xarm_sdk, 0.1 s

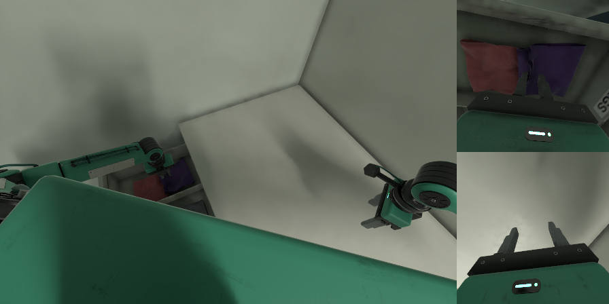R 358 -341 936, 1 0 -100, 93 -37 1, 66. L 420 390 696, 0 1 -100, 62 -79 -1, 23. Base. Head 14 57. Camera 121 17 1480, 52 13 -84, 24 -97 0
right.set_servo_cartesian([357.9, -340.6, 935.8, 179.6, -0.1, 68.0])
right.set_gripper_position(508)
left.set_servo_cartesian([420.2, 390.4, 695.6, -179.7, -0.2, 38.1])
left.set_gripper_position(177)
base.move(0.0, 0.0, 0.0)
head.move(14.2, 57.2)

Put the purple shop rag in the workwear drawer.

right.set_servo_cartesian([358.0, -340.7, 935.7, 179.6, -0.2, 68.0])
left.set_servo_cartesian([420.0, 390.3, 693.2, -179.6, 0.1, 38.1])
